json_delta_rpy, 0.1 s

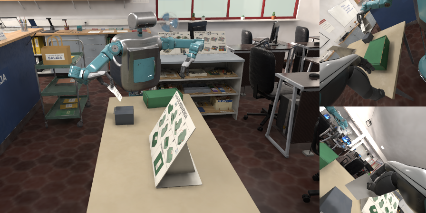R 518 -474 223, 49 43 -75, 42 64 64, 0, tips 16 43 123, 22 52 125, 1 51 125. L 430 187 152, -3 -1 -100, -35 94 1, 63, tips 15 -8 124, 21 -86 126, 4 -86 125. Base. Camera 1883 -1114 715, -74 54 -39, 59 81 0

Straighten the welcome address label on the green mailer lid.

{"base": {"forward": -10.0, "left": 9.0, "turn_left": -2.5}}
